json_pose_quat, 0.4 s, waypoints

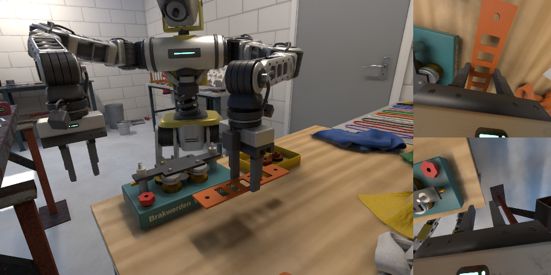R 557 -210 112, 0 0 -100, 51 -86 0, 33. L 578 128 82, 0 0 -100, 86 51 0, 52. Base. Camera 1008 39 327, -95 3 -32, 5 100 -5
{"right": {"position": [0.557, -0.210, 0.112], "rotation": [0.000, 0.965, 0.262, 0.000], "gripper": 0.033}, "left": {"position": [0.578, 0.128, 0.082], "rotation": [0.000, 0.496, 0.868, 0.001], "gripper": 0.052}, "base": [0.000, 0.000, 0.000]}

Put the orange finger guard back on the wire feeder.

{"right": {"position": [0.557, -0.210, 0.111]}, "left": {"position": [0.558, 0.092, 0.132], "rotation": [-0.001, 0.496, 0.868, 0.000], "gripper": 0.041}}
